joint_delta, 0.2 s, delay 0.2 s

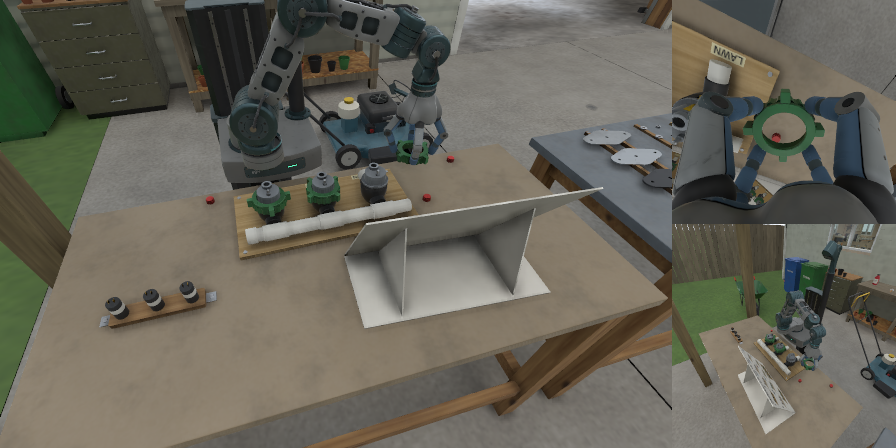R joints -4 -74 22 93 0 65 11, 308 413 116, 0 0 -100, 38 93 0, 81, tips 0 -50 157, 50 0 157, 0 51 157, -51 0 157. Torso joints 584. Base. Camera 1021 -12 647, -67 19 -72, 28 96 -1

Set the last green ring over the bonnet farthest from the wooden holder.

R556480441529497535025485t500511498i483500496m500481496r518500496 B500500500
